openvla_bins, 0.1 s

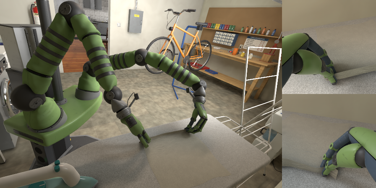R 18 210 631, 34 74 58, 42 43 -80, 0, tips 13 35 146, 24 46 144, 6 49 142. L 247 185 735, -51 84 17, -43 -42 80, 1, tips 14 -30 146, 21 -45 144, 6 -46 143. Camera 1371, 12 -88 -46

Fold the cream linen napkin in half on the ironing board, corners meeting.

128 128 128 128 128 128 0 128 128 128 128 128 128 128 128 128 128 128 128 128 128 128 0 128 128 128 128 128 128 128 128 128
